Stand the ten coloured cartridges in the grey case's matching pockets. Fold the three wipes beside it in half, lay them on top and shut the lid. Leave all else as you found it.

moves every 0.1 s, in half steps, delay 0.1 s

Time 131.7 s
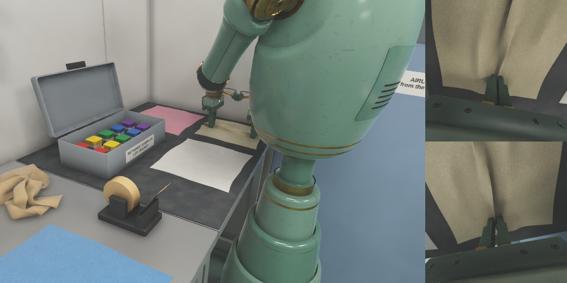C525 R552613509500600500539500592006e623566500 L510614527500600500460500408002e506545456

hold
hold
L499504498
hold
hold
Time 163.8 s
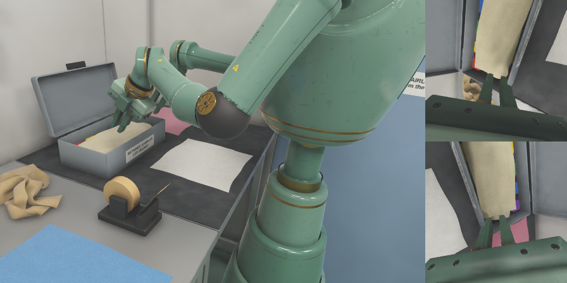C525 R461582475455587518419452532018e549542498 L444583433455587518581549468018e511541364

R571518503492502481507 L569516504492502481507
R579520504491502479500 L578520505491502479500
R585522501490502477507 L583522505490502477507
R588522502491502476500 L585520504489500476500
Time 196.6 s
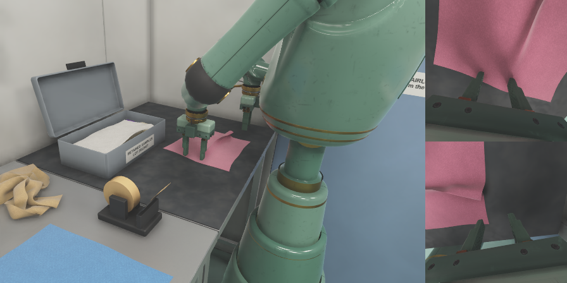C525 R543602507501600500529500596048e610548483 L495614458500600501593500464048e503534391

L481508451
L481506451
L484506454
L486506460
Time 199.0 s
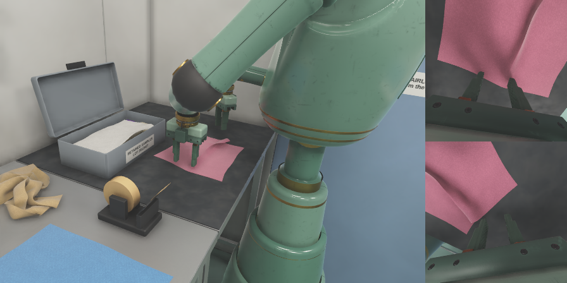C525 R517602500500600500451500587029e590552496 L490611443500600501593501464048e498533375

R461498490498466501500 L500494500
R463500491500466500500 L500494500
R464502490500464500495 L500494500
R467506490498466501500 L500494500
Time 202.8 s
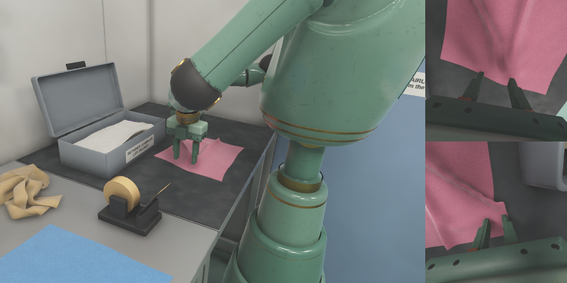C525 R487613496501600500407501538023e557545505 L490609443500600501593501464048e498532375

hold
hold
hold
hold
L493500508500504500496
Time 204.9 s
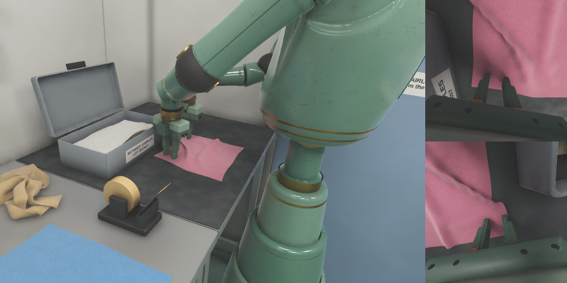C525 R486613496501600500407500536024e556544505 L477613456500600500582500442025e498529393

L500502500
L500504500
L500504500
L500504500500500500497
L500504500500500500508
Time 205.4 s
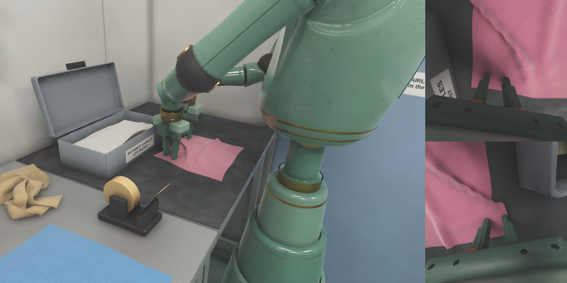C525 R486613496501600500407500536024e556544505 L477614456500600500582500442025e498529393

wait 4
L499504498500498500500
L498504497500496500500
L495504494500492500500
L494504489500488500500
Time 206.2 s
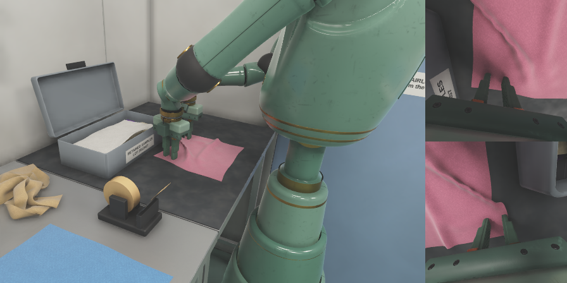C525 R486613496500600500407500536024e556544505 L477614456500600500583500443023e498529393

L492504486498486501500
L492504483498486501500
L492504483500486500500
L492504483500486500500
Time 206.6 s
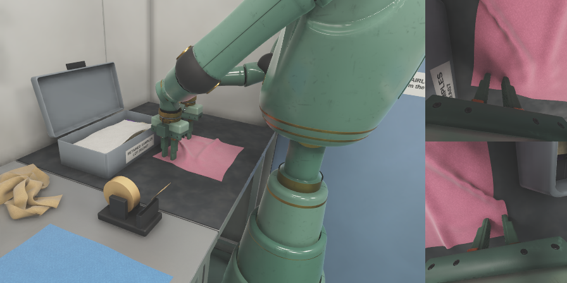C525 R486613496500600500407500536024e556544505 L476614454500600500587500451023e498530392

L490506485498486501500
L492506486498486501500
L493504485498490501500
L494504487498492501500
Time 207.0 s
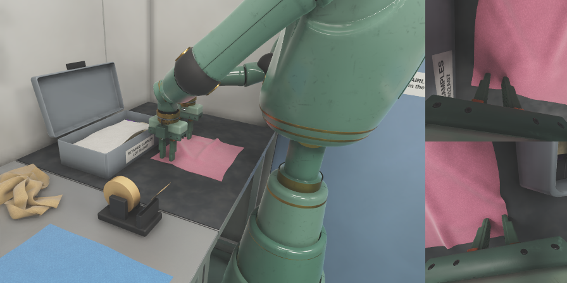C525 R486613496500600500407500536024e556544505 L475614452500600501592500461023e497530390

L494504489
hold
hold
hold
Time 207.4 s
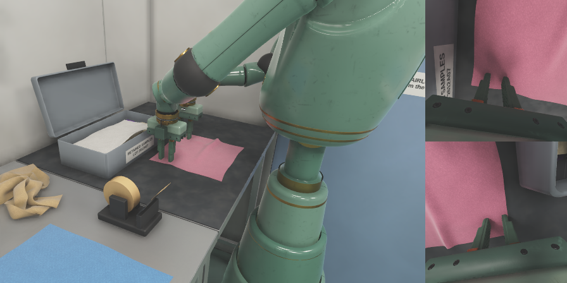C525 R486613496500600500407500536024e556544505 L475614451500600500593500464023e497530389

R500492500 L498494494
R502482499500498500503 L498484494500498500503
R508474497 L503474498
R517472492500500500508 L510472497500500500506
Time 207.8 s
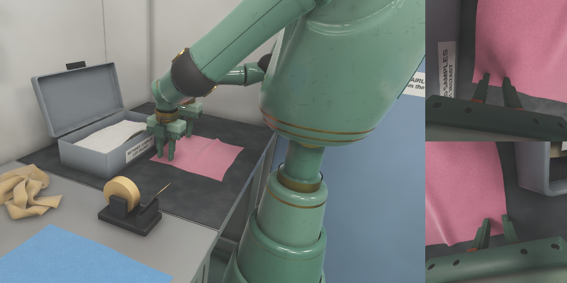C525 R486611496500600500406500535027e556544505 L474612450500600500594500465026e497530387

R530482489 L522482495
R540494486500500500506 L531494494499500498506
R544498485 L535498490
R545500482499500498506 L535498490500500500506
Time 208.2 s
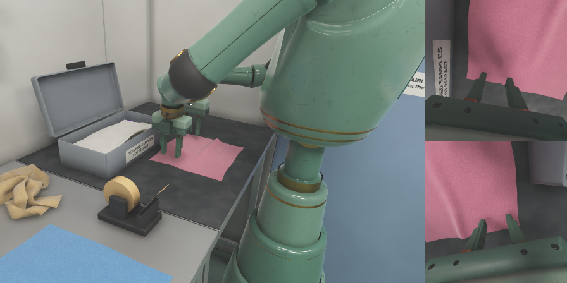C525 R493607493500600500406500535038e563547505 L479608449500600500594500465038e496530383

R546500481 L537500491
R543500484500498500504 L534502491499500498504
R540502486 L531502491
R534506488 L528504493
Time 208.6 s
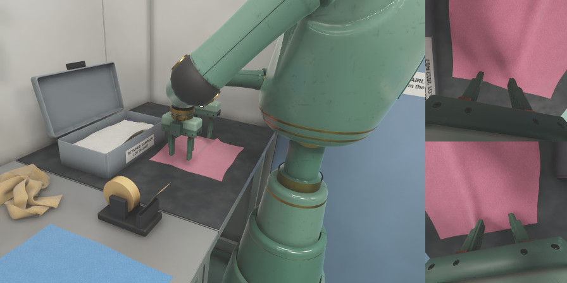C525 R502607490500600500406500535048e572549504 L487609447500600500594500465048e497532380

R525508490 L522508493500498500500
R517510492 L515510493
R509506495 L508508497
hold
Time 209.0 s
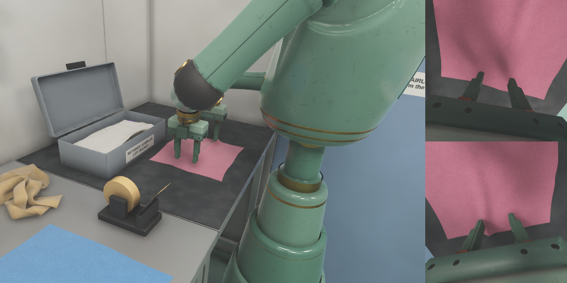C525 R507609488500600500406500535048e577550504 L491610446500600500594500466048e499533378

hold
hold
R500504500 L502502499
R500508500 L502506499
R503512500 L503510500
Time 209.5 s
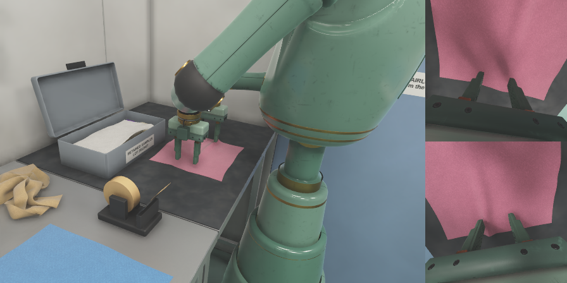C525 R507610488500600500406500535048e578550504 L491611446500600500594500466048e499533378

R503514500 L504512499
R503512500 L504510499
R502506499 L503508500
hold
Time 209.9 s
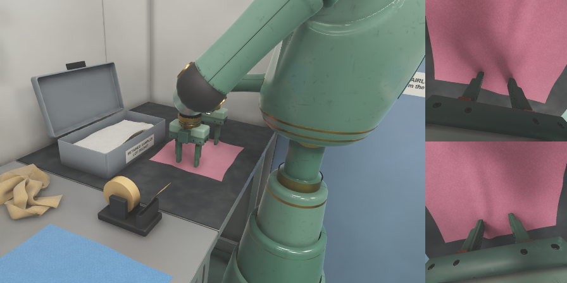C525 R508613488500600500406500535048e578550504 L492613446500600500594500466048e500534378

hold
R500500500
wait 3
R500502500 L500502500
R500504500 L500504500
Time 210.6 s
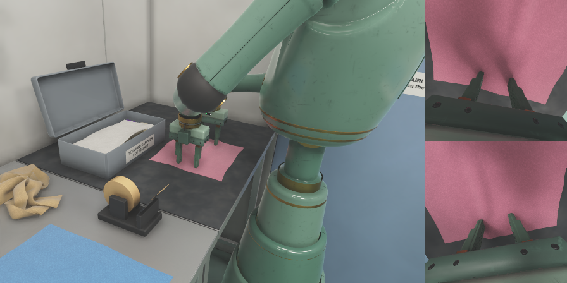C525 R508613488500600500406500535048e578550504 L492614446500600500594500466048e500534378

R500504500 L500504500
R500504500 L500506500
R500506500
L500504500
R500504500
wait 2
R502504499500500500494 L500504500500502500494
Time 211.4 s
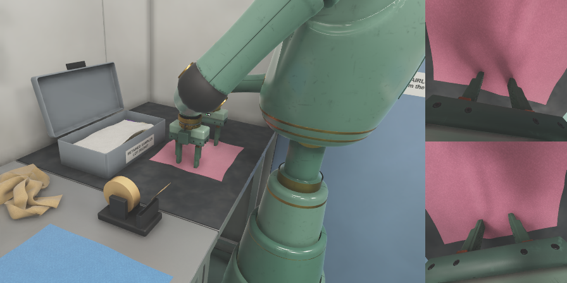C525 R508613488500600500406500535048e578550505 L492614446500600500594500466048e501534379

hold
hold
R500504500
R500504500499500498493 L500504500500500500492
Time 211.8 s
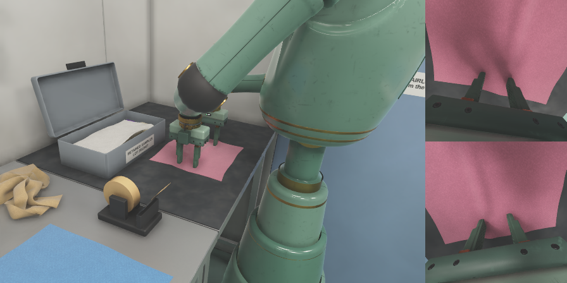C525 R508613488500600500406500535042e578550504 L492614446500600500594500465043e500534379

hold
R501504502500500500500
hold
R501504502500500500494 L502506499500500500494
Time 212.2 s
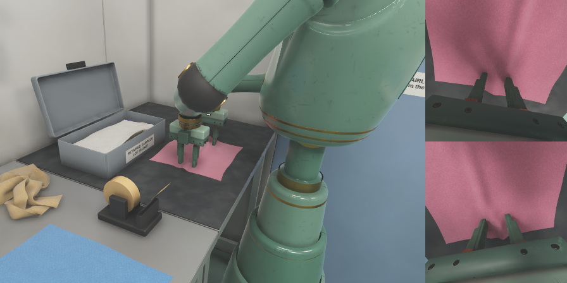C525 R508613488500600500406500535036e578550505 L492614446500600500594500465035e501534379

hold
L502504499
hold
R503506500500500500493 L500504500500500500493
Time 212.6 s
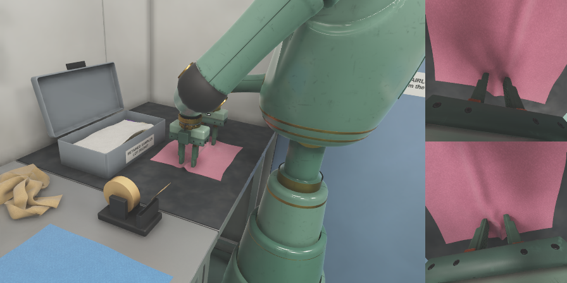C525 R508613488500600500406500535030e578550505 L492614446500600500594500465030e501534379

hold
R503504500
L500506500
R501504502499500498494 L500506500500500500493
L499504498
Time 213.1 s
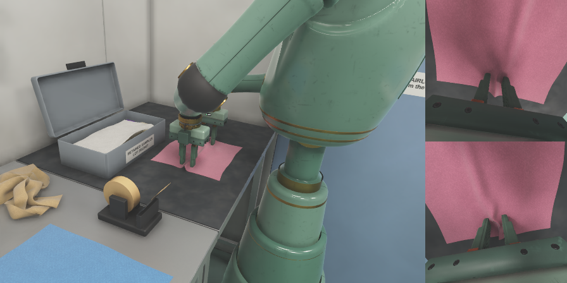C525 R508613488500600500406500535023e578550505 L492614446500600500594500465024e501534379

R501506502
hold
R501504502502500499493 L502504499499500498494
hold
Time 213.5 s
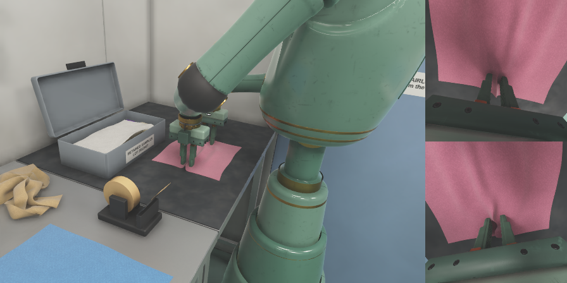C525 R508613488500600500406500535011e578550505 L492614446500600500594500465012e501534379

L502506499500500500500
hold
L502504499
hold
R503506500500500500494 L500504497500500500494
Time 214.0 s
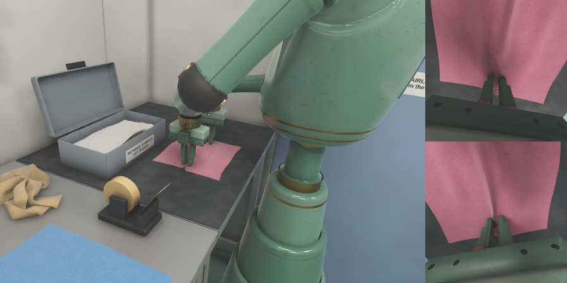C525 R508613488500600500406500535011e577550504 L492614446500600500594500465011e501534379

R503506500500500500494 L500506497500500500494
R504506505
hold
hold
R504506505502500499490 L500504497
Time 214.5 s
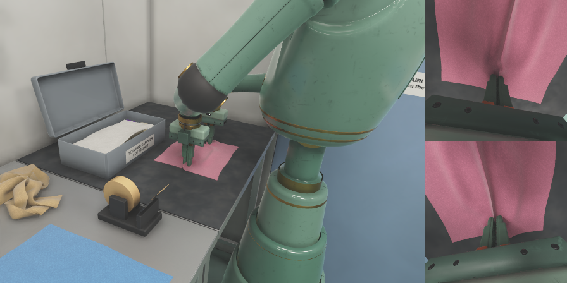C525 R508613487500600500406500535004e578550504 L492614446500600500594500465002e501534379

hold
R505506503
R505504503499500498500 L500506497
hold
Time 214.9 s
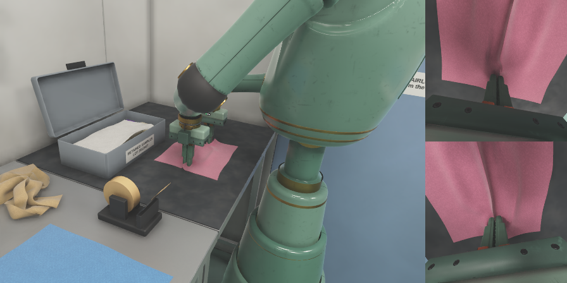C525 R507613487499600500406499535002e578550504 L492614446500600500594500465002e501534379

R505506503
hold
L500504497
hold
R505506503
L500506497
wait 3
L500504497
hold
hold
L500506497
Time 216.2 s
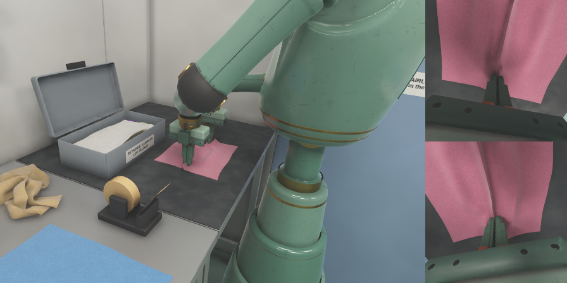C525 R507613487499600499406500535002e578550505 L492614446500600500594500465002e501534379

hold
hold
hold
L500504497
hold
hold
L500506497
hold
hold
hold
L500504497
hold
hold
L500506497
hold
hold
hold
L500504497
hold
hold
L500506497
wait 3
L500504497
hold
hold
L500506497
